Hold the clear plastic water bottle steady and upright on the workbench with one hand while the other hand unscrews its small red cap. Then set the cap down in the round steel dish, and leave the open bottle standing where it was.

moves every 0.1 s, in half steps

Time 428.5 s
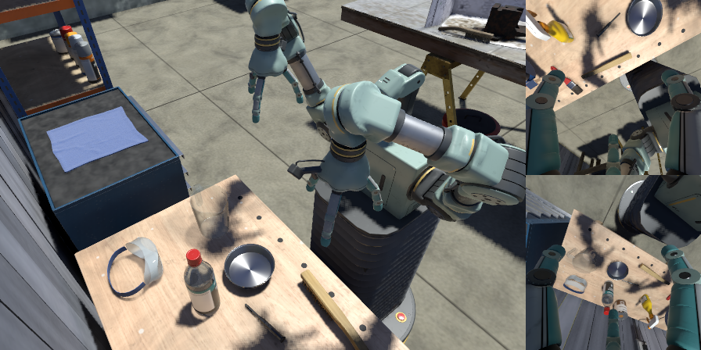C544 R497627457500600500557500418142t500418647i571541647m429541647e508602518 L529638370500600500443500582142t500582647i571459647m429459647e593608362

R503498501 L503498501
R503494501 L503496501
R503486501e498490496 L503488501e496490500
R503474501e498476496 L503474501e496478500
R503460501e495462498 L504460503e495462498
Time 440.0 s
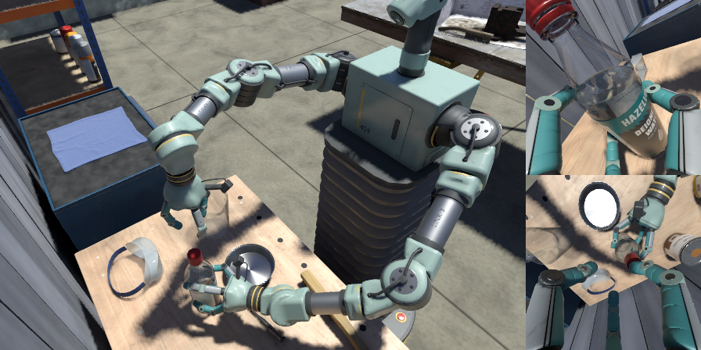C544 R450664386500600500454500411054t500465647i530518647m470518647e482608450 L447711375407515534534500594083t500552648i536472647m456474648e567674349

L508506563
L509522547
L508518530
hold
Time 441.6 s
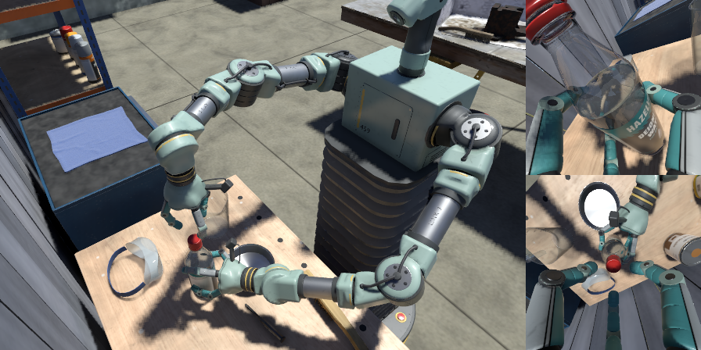C544 R450664386500600500454500411054t500465647i530518647m470518647e482608450 L444712384409525533535501594076t500551646i533476647m464472647e563673351

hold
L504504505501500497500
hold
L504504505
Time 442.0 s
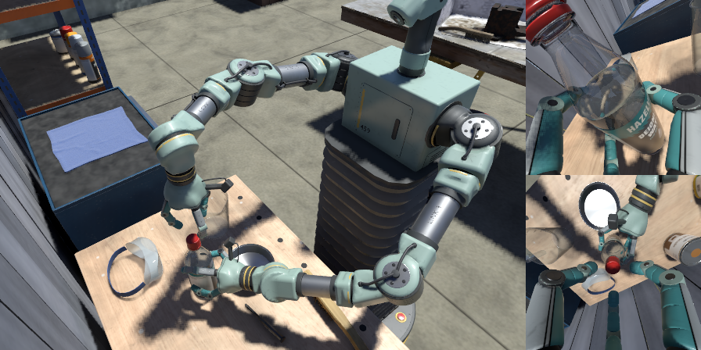C544 R450664386500600500454500411054t500465647i530518647m470518647e482608450 L444712384409526533535502594076t500551646i533476647m464472647e562672351

hold
L504506505t500483498i495507499m502511500
Lt500494500i499502500m500504500
Lt500501500i501500500m499500500
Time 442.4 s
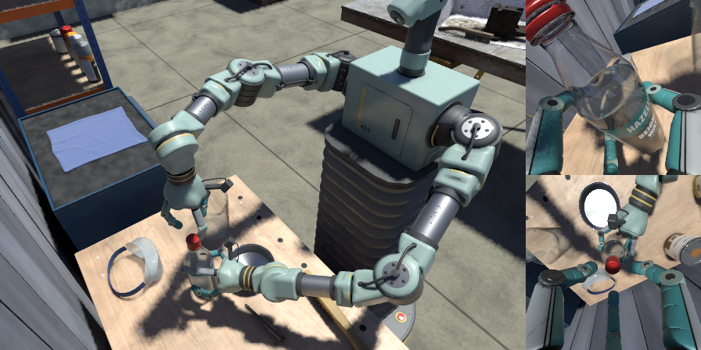C544 R450664386500600500454500411054t500465647i530518647m470518647e482608450 L444712384409527533535501594076t500551646i533475647m464471647e562672351

Lt500502500i502499500m497500500
Lt500503500i502499500m496500500
Lt500503500i503499500m495500500
Lt500511500i518493499m486496499
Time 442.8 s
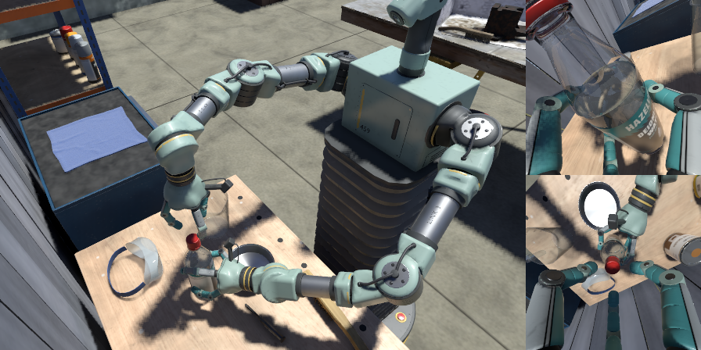C544 R450664386500600500454500411054t500465647i530518647m470518647e482608450 L444713384410527533535501594084t500555646i536473647m462469647e562672351

Lt500518500i528489498m475494498
Lt500513500i523492498m476495498
Lt500504500i510497499m489499499
Li500501500m500501500
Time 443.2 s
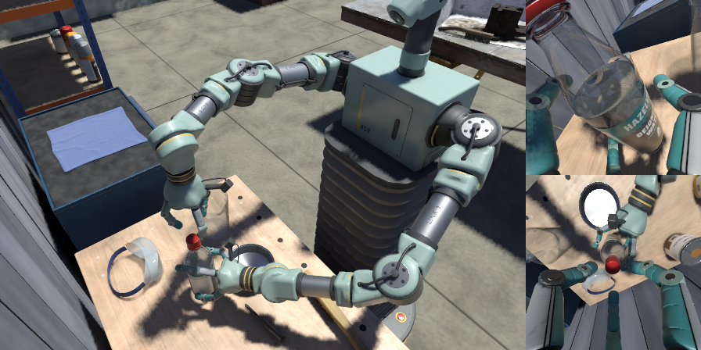C544 R450664386500600500454500411054t500465647i530518647m470518647e482608450 L444713385410527533535501594127t500570647i561464646m437464646e562673351

Lt500498500m503502501
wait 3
R503504505500504500500 L504498503502500504500
R498512505500506500500 L505500502504500509500
R494528505500512500500 L509504500509498518500
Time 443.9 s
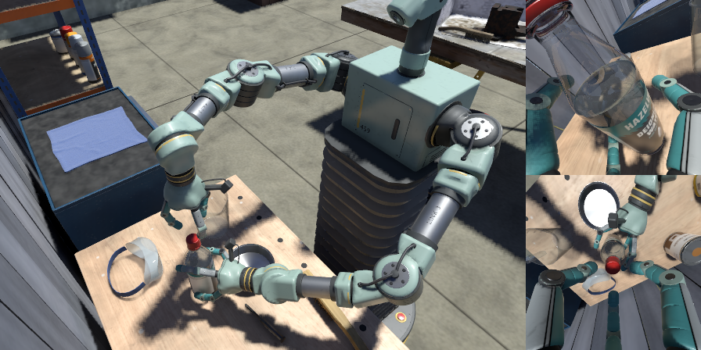C544 R450665386500600500452500412054t500465647i530518647m470518647e482609450 L444713384409525533535500594122t500568646i560465646m440466647e563673352

R488542503500518500500 L510506497511498528500
R488544503500520500500 L512508497512498530500
R491540504500516500500 L512506497510500526500
R494528505498512501500 L508502498509500518500
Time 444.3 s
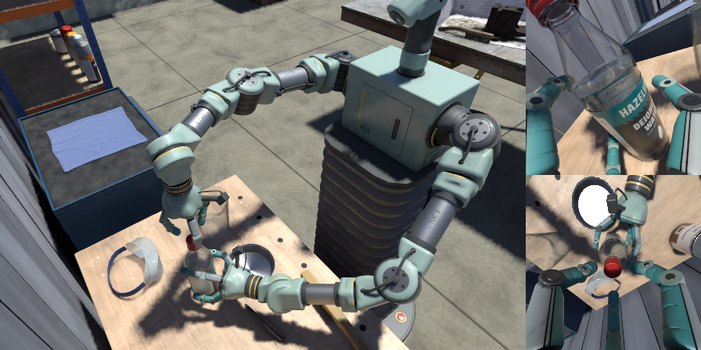C544 R447672386500600501444501417054t500465647i530518647m470518647e482614448 L445714384406509534534499594122t500568646i560465646m440466647e566682356

R498518505 L507500501506500513500
hold
R503502505500502500500
hold
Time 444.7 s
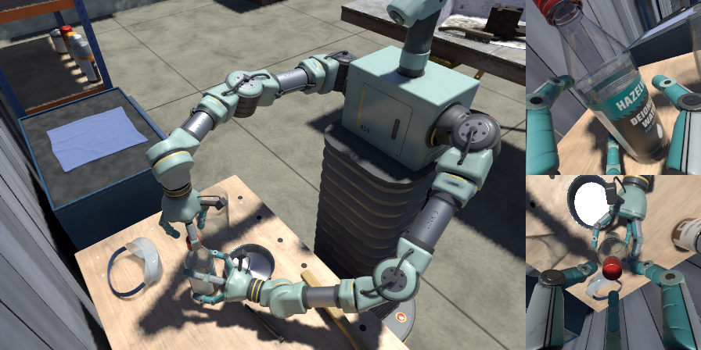C544 R446675386500600500441500419054t500465647i530518647m470518647e481615449 L446714383406503534534499594122t500568646i560465646m440466647e566684358

hold
hold
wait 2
R507496505
hold
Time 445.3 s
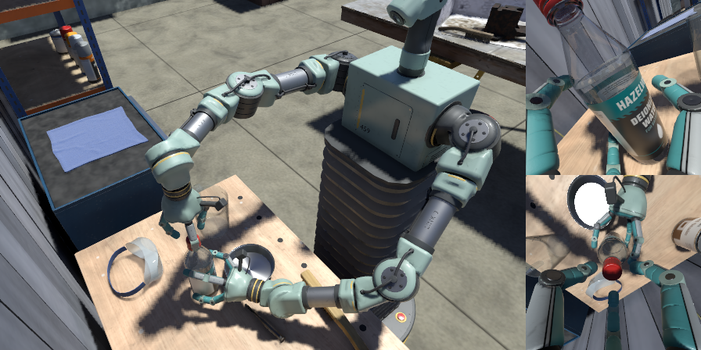C544 R446675386500600500441500419054t500465647i530518647m470518647e481616448 L446715383406503534534499594122t500568646i560465646m440466647e566684358

hold
hold
Lt500491500i491505500m508504500
Lt500481502i485509502m515509502
Lt500481501i485509501m515509501
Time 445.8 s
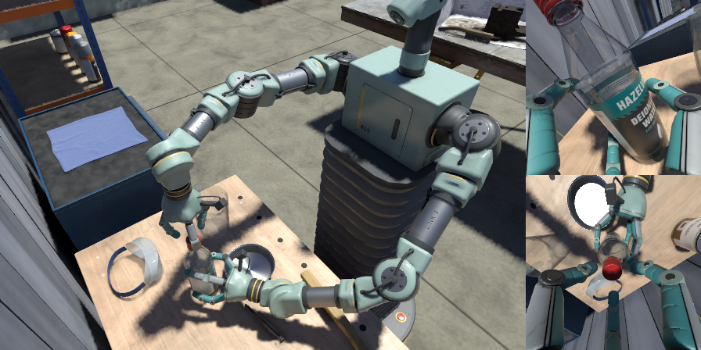C544 R446675386500600500441500419054t500465647i530518647m470518647e481616448 L446715383406503534534499594100t500556648i550471647m449470648e566684358

Lt500485500i486508500m515509500
Lt500483499i486510499m514510499
Lt500479499i487512499m512512499
Lt500477498i489514498m511515498
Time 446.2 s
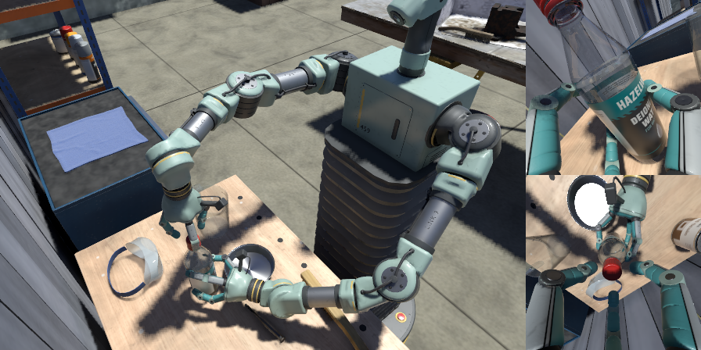C544 R446675386500600500441500419054t500465647i530518647m470518647e481616448 L446714383406503534534499594089t500554648i543472647m456471648e566684358

Lt500476497i490517498m509518498
Lt500476497i491517498
Lt500476497
hold
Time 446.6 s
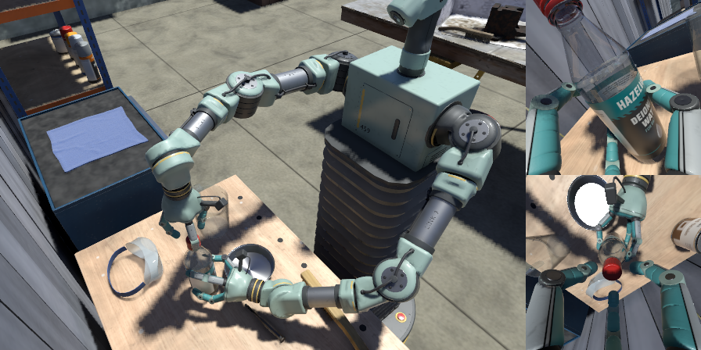C544 R446675386500600500441500419054t500465647i530518647m470518647e481616448 L446714383406502534534499594087t500553648i542473647m456472647e566684358

hold
hold
hold
L501496502
L499496503
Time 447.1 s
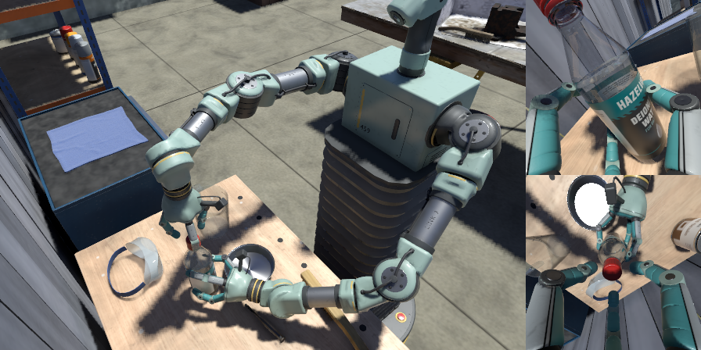C544 R446675386500600500441500419054t500465647i530518647m470518647e481616448 L446714383406502534534499594087t500553648i542473647m456472647e566684358

hold
hold
L502496504
hold
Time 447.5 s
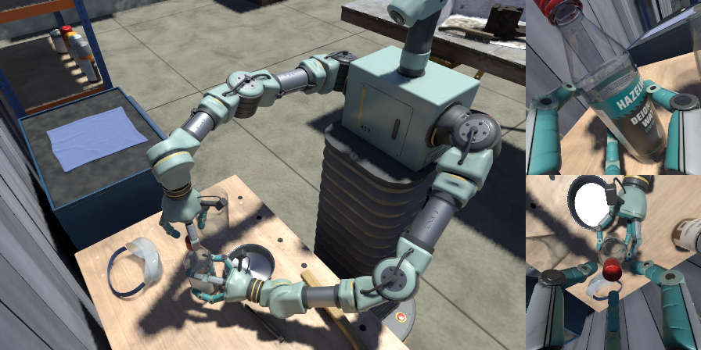C544 R446675386500600500441500419054t500465647i530518647m470518647e481616448 L445714383406503534534499594087t500553648i542473647m456472647e565684358

hold
R503512507t500508500i492495500m508495500
R503524507t500512500i489493500m511493500
R502532508t500512500i490494500m510494500
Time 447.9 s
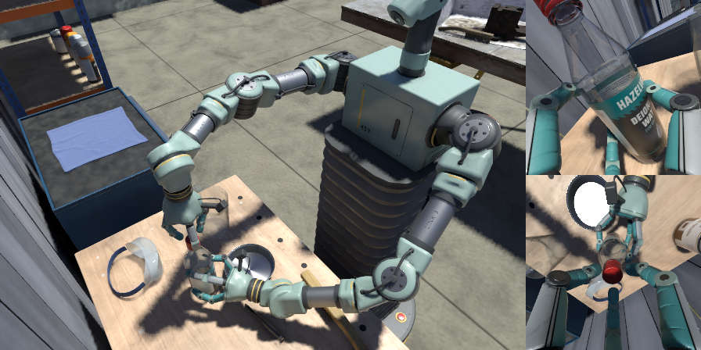C544 R446677386500600500441500419036t500474647i523513647m477513647e481616449 L446714383406503534534499594087t500553648i542473647m456472647e566684358

R501530506t500509497i488493495m512493495
R501522506t500518491i477487486m524486486
R503516505t500525486i470483479m531482479
R503512505t500528485i468482477m532481477
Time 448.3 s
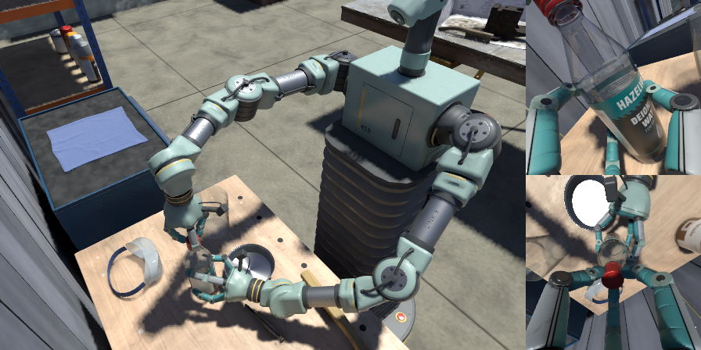C544 R446680386500600500441500419027t500478645i518511645m482511645e480619449 L446714383406503534534499594087t500553648i542473647m456472647e565684358

Rt500530482i466480473m535479473
R500510504t500531482i465479472m535478472
hold
hold
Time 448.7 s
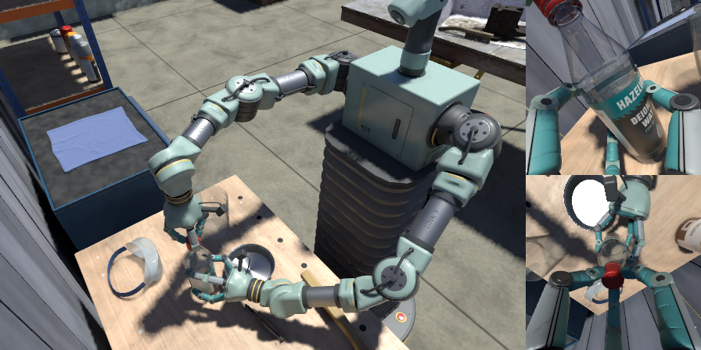C544 R446680386500600500441500419027t500478645i518511645m482511645e481619448 L446714383406503534534499594087t500553648i542473647m456472647e565684358

R503510505500498500500
R503510505500492500500
R503510505500484500500
R503510505500478500500
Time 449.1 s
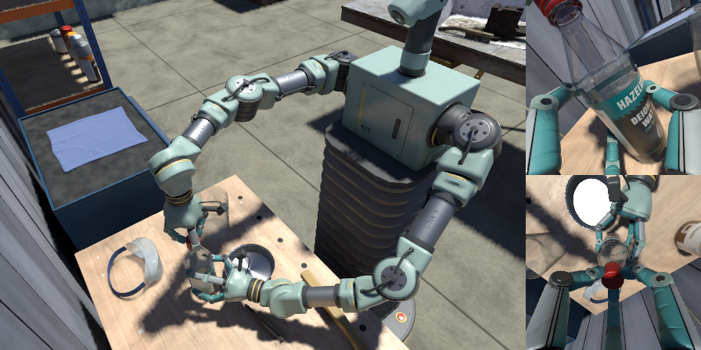C544 R446680386500600500445500416027t500478645i517511645m482511645e480619449 L446714383406503534534499594087t500553648i542473647m456472647e565684358

R503510505500476500500
R503510505500476500500
R501510506500478500500i468477473
R501510506500480500500
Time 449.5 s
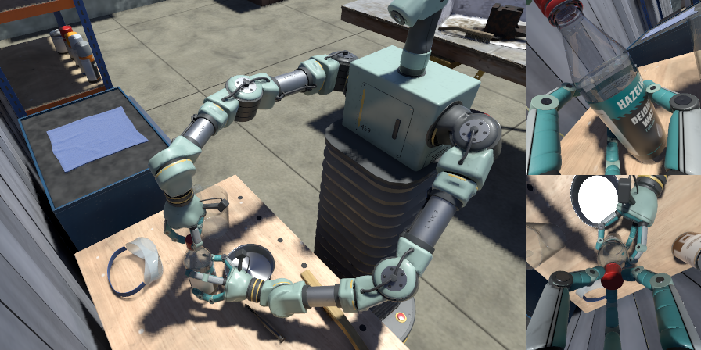C544 R446680386500600500456500410027t500478645i515513644m479509645e480619449 L445714383406503534534499594087t500553648i542473647m456472647e565684358

R500510504500480500500
R500510504500480500500t500531481i471475474m539482471
R501510506500482500500
R501510506498482501500i473473475m540483471
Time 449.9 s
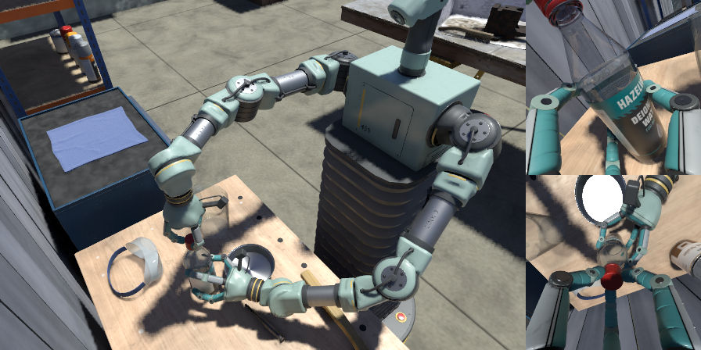C544 R446680386500600500465500406027t500478645i513514644m478507645e481619448 L445714383406503533533499594087t500553648i542473647m456473647e565684358

R501510506498484501500
R501510506500484500500i474472475m541485471
R501510506500484500500
R502510504500484500500i476470475m543486470
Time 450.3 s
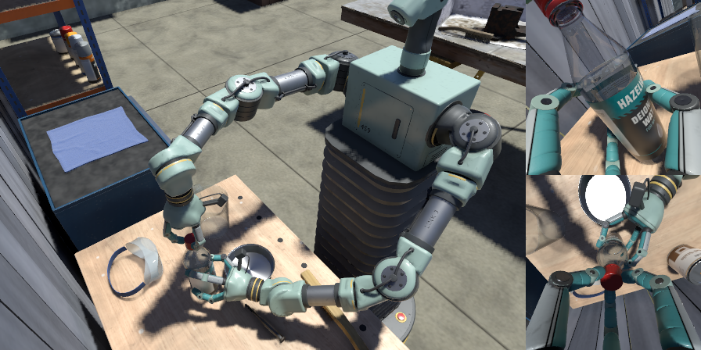C544 R446680386500600500472500404027t500478645i512514644m477507645e480618449 L445714383406503533533499594087t500553648i542473647m456473647e565684358

R502510504500484500500
R501510506500484500500t499530482i477469475m544487470
R501510506500484500500
R501510506500484500500t499530482i477468475m545488470
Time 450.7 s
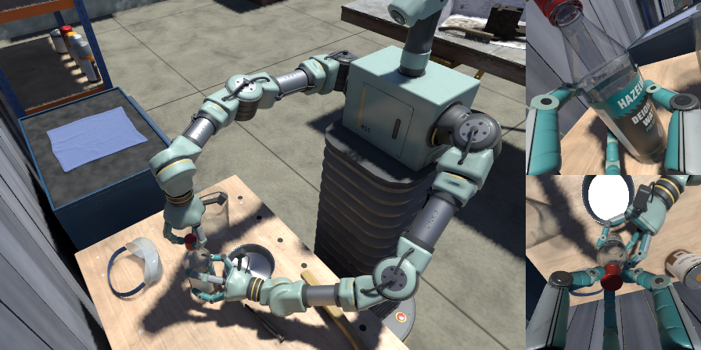C544 R446680386499600500479500402027t500479644i512514644m476506645e480618449 L445714383406503533533499594087t500553648i542473647m456473647e565684358

R501510506500484500500
R501510506500484500500t499530482i478467475m546490469
R500510504499486498500
R500510504499486498500t499530482i479466475m547491469
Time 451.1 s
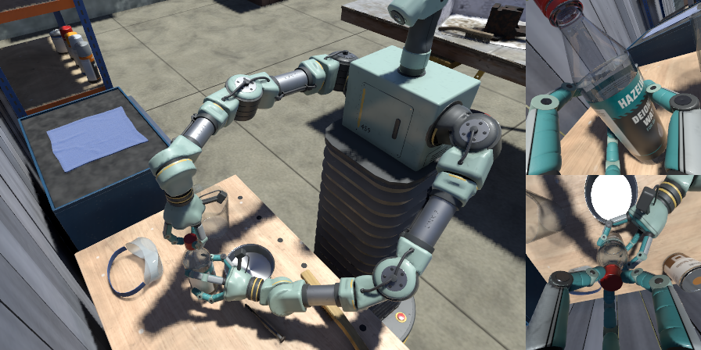C544 R446680386500600500484500401027t500479644i512513644m476506645e480618449 L445714383405503532532499595087t500553648i542473647m456473647e566685358

R502510504500488500500t499530482m547492469
R503510505500486500500t498530482i480465475
R503510505500486500500t498530482m548492468
R501510506500486500500t498530482i480464475m548493468
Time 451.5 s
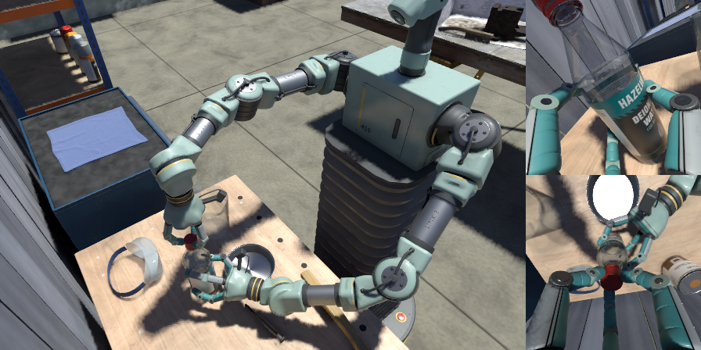C544 R446680386500600500488500401027t500479644i512513644m476506645e480618449 L445714383405503532532499595087t500553648i542473647m457473647e566685358

R501510506500486500500t498530482
R501510506500486500500t498530482m549493468
R500510504499486498500t498530482i480463474m548493468
R502510504499488498500t498530482i480463474m549494468
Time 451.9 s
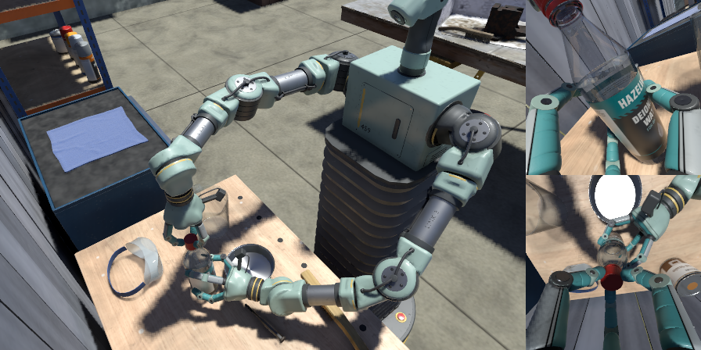C544 R446680386500600500492499400027t500479644i515511644m478508645e480618449 L445714383405503532532499595087t500553648i542473647m457473647e566685359

R503510505500488500500t498530482
R503510505500488500500t498530482i476466473m545490468
R506506504500488500500t498527483i460488474m525477477
R505502502499490498500t498517491i474506492m514469484
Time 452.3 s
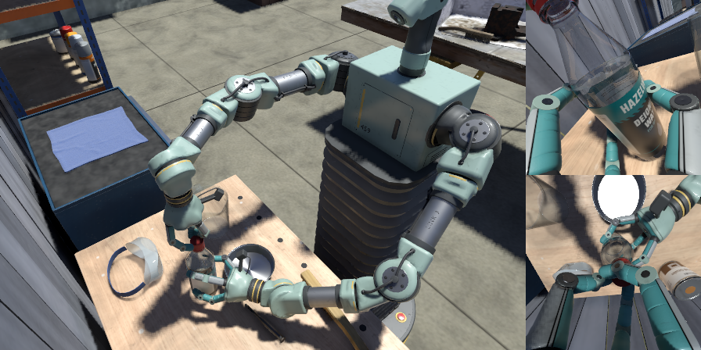C544 R445681387500600500498500400018t500492638i510482633m503523638e480619449 L446714383406503534534498594085t500553648i540475647m458472647e566684358

R506502504500490500500t500508497i490518505m506471490
R505506502500490500500t500500502i497525510m499472495
R505510502500492500500t500494504i495521506m495481499 L496498506
R503512501500492500500t500493504i497522506m495486500
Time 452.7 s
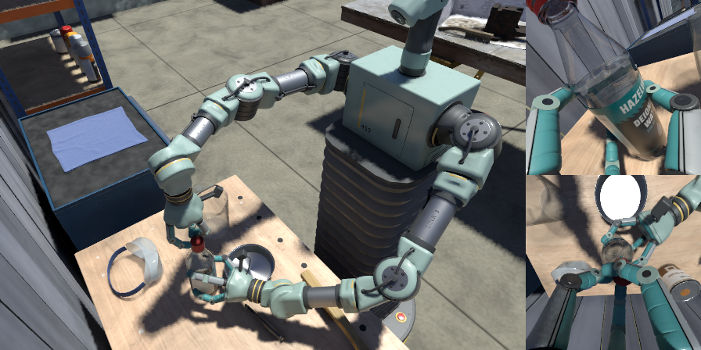C544 R446680387500600500503500400016t500490642i513484636m492516644e480618449 L446714383406503534534498594084t500552648i539474647m457472647e566684358

Rt500493503i499522507m498493499
R504512503500494500500t500492503i502521508m499496500
Rt500493503i508519510m496498502
Rt500495502i511521510m495498502 Lt500480498i496514499
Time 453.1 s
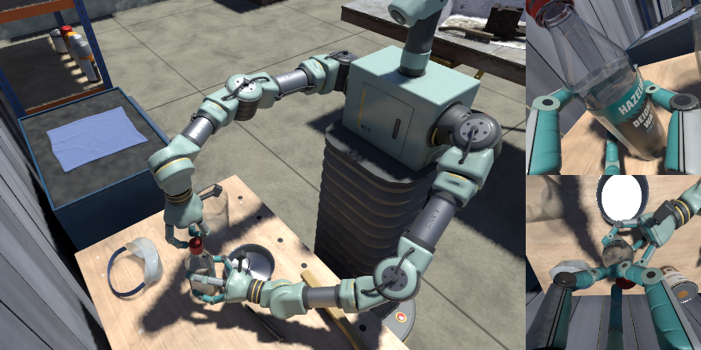C544 R446680387501600500506500400021t500481646i515494641m485513646e480618449 L446714382406503534534497594084t500551648i538472647m456472647e565683357

Ri512523511m494497502 Lt500483498
R503504501t500498501i509521507m496497501 Lt500485498i497516499
Ri505519505m499498500 Lt500486498
Rt500491500i511522502m493503499 Lt500486498m510516498
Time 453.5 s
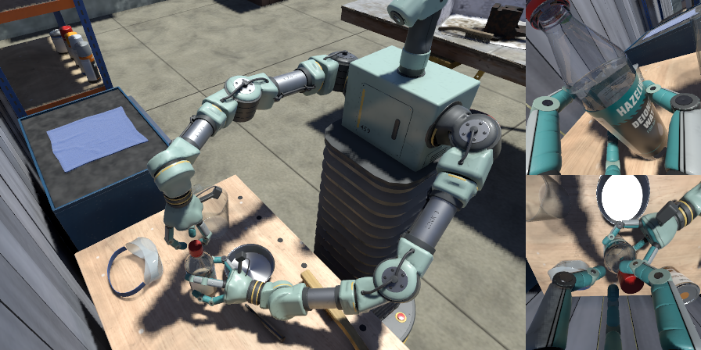C544 R446681387501600500506500400030t500478647i524505647m481511647e480619449 L446714381406503534534497594085t500552647i538471647m456473647e566683357

Rt500485500i517526500m488507500 Lt500487498
Ri516527499
Rt500493500i512525498
Ri504518498m497502500 L500496513496500502500
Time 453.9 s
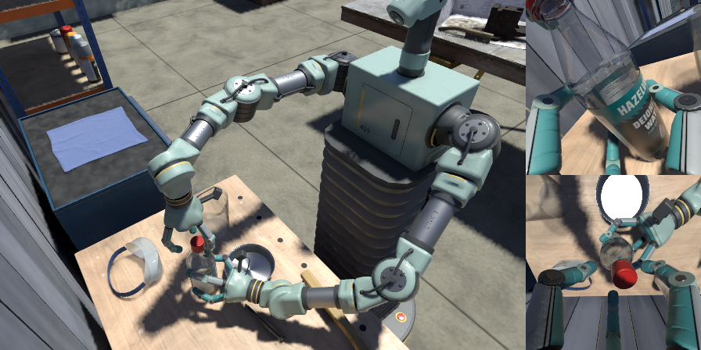C544 R446682386501600500506500400066t500464647i540533646m470517647e480619449 L445715383406503534534498594084t500556647i541476647m459476647e565684358

Ri495494500 Li494511499m506513499
Ri491485501 Lt500485499
Ri492485501 Lt500486499
Ri495491500
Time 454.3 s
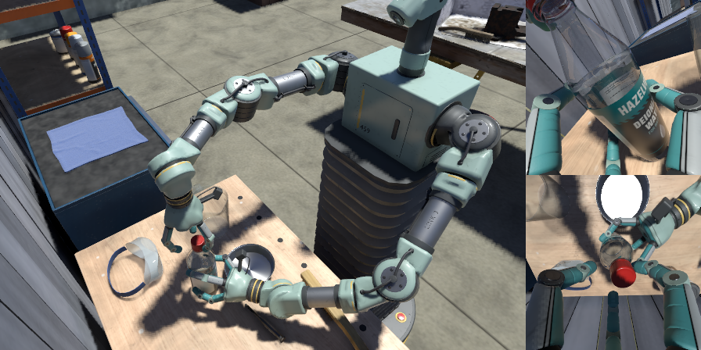C544 R446681386500600500506500400058t500464647i533521647m469518647e480619449 L445715383406503534534499594084t500556646i540476647m459476647e566684358

Li495511499m505512499
Ri498497500 Lt500486499
Ri498497499
Ri498497499
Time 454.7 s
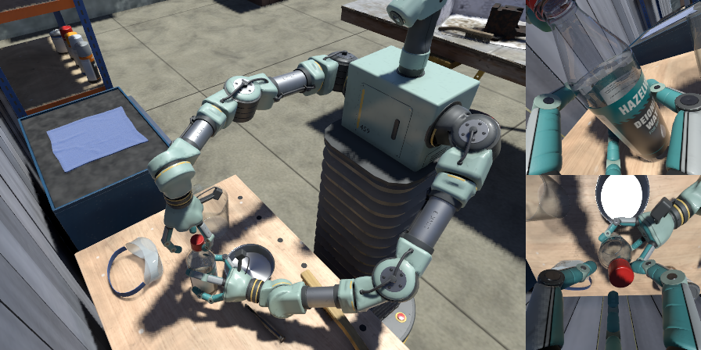C544 R446682386500600500506500400057t500464647i532519647m469518647e480619449 L445715383406503534534500594085t500557646i541477647m459477647e565684358

Ri498497499
Ri498497499
hold
R505496506500504500500i497498500
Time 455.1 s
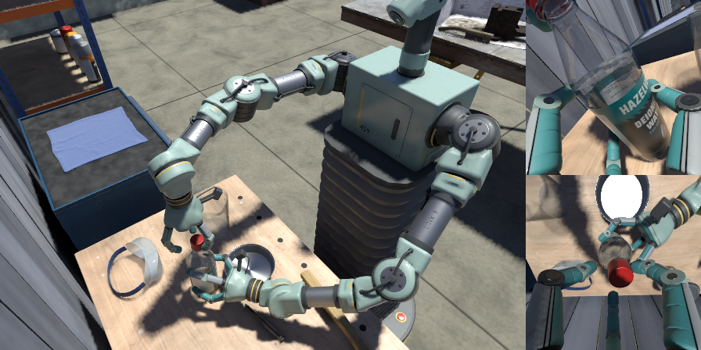C544 R446682386500600500506500400056t500464647i532518647m469518647e480619449 L445715383406503534534500594085t500557646i540477647m459477647e565684358

R503496507500516500500 L502496504500500500500
R504496509500534500500 L501496506499500498500
R503496510501560502500i497498499 L499498507497500495500
R503496512501584502500i498498499 L497498508497500493500
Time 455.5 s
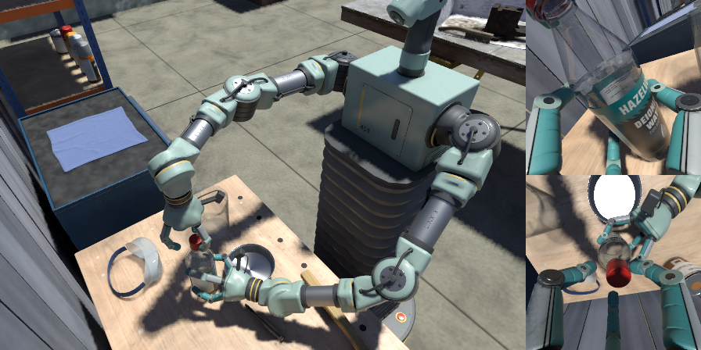C544 R445681387500600500483500401055t500464647i530517646m469518647e480619449 L445715384406505534534500594085t500557646i540477647m459477647e565683358

R503496512500592500500i500500499 L495500509497500493500
R503496510498586501500i501501500 L497500508497500493500
R502496508498558501500i502502501 L499500507
R503498507500530500500
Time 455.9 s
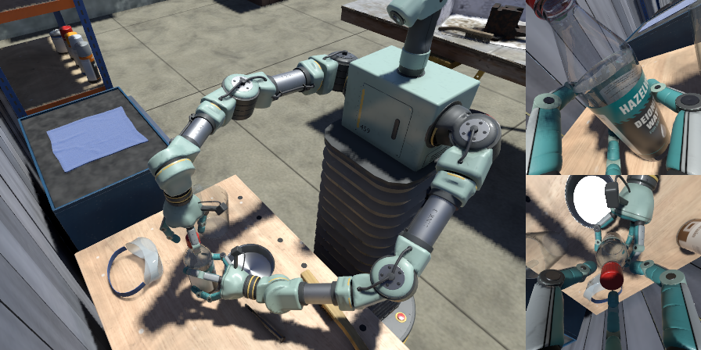C544 R445681388500600500442500419055t500464647i531518647m469518647e479619451 L444715384406510534534501594085t500558646i541478647m460477647e564681357

hold
hold
hold
R507498505t500509500i492495500m508496500
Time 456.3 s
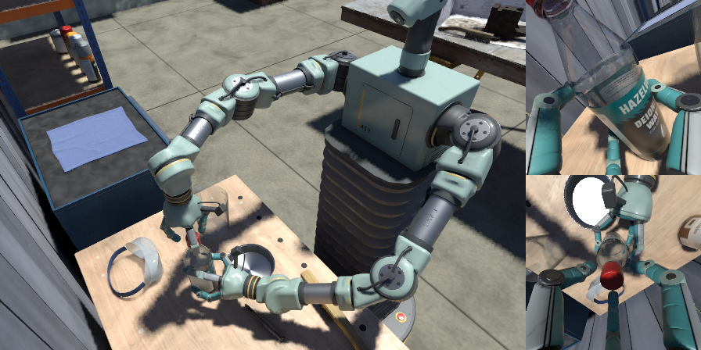C544 R445681388500600500440500420055t500464647i531518647m469518647e479619451 L444715384406510534534501594084t500558646i541478647m460477647e564681357

Rt500512500i489494500m511494500
R507498505t500513500i489494500m511494500
Rt500504499i494497498m506497498
Rt500510495i486492493m514492493
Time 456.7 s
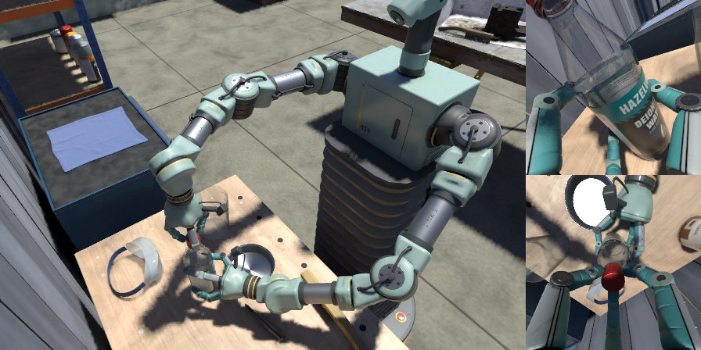C544 R446681388500600500440500420032t500476647i520512646m480512646e479618451 L444715384406510534534501594084t500558646i541478647m460477647e564681357

Rt500517492i479488488m521488488
Rt500521490i475485485m525486485
Rt500522489i475485484m524485484
hold
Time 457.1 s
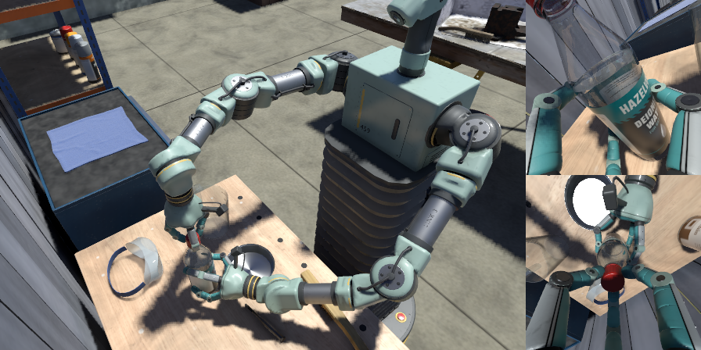C544 R446681388500600500440500420028t500477646i518511645m482511645e479619451 L444715384406510534534501594084t500558646i541478647m460477647e564681357

hold
hold
hold
R504496505500494500500
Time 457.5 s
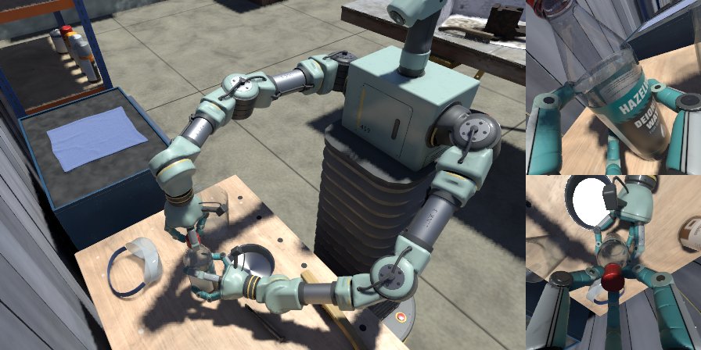C544 R446681388500600500440500420028t500477645i518511645m482511645e479619451 L444715384406510534534501594084t500558646i541478647m460477647e564681357

R504496505500488500500
R504496505500484500500
R504496505500482500500
R504496505498482501500i477483484
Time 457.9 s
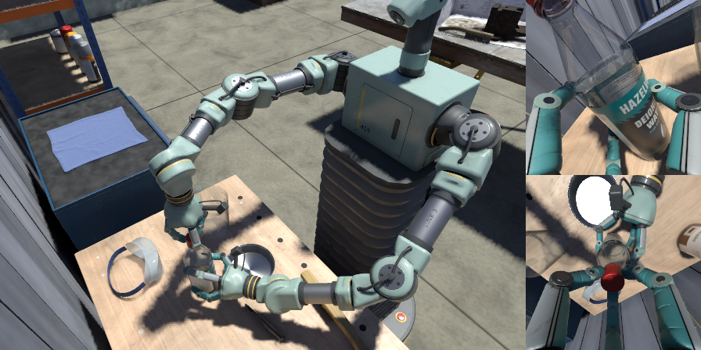C544 R446681388500600500448500415027t500477645i517512645m481510645e479619451 L444715384406510534534501594084t500558646i541478647m460477647e564681357

R503496505498482501500
R503496505500484500500
R504496505500484500500
R504496505500486500500
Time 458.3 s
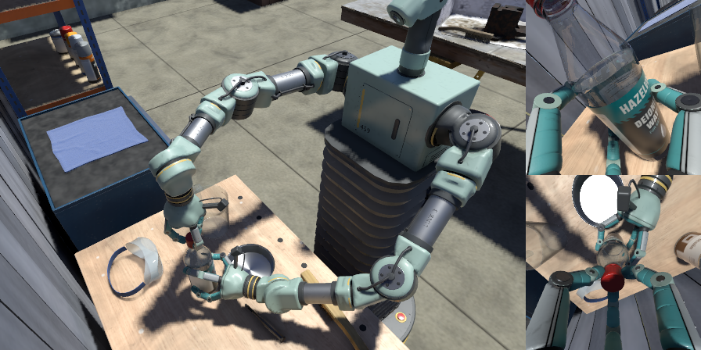C544 R446681388500600500456500410027t500477646i518511645m481510645e479618451 L444715384406510534534501594084t500558646i541478647m460477647e564681357

R504496505500486500500
R503496505500490500500
hold
hold
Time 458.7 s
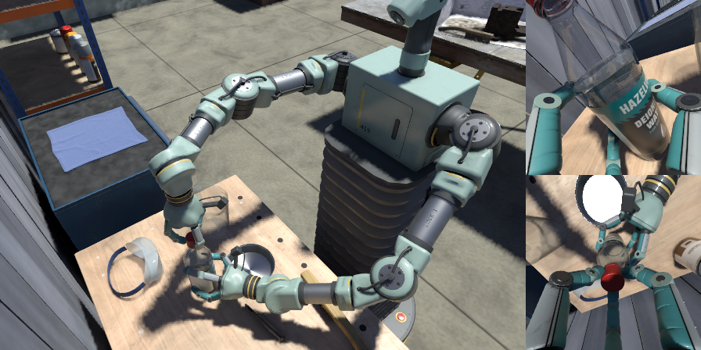C544 R446681388500600500461500408027t500477646i518511645m481510645e479618451 L444715384406510534534501594084t500558646i541478647m460477647e564681357

hold
Ri477482485
hold
hold
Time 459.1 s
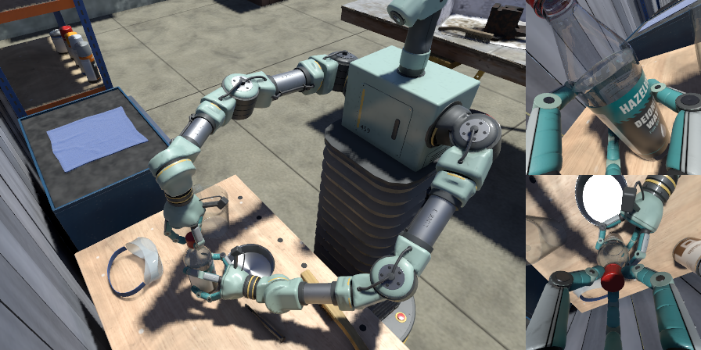C544 R446681388500600500461500408027t500477646i518511645m482511645e479618451 L444715384406510534534501594084t500558646i541478647m460477647e564681357

R502494504
hold
hold
hold
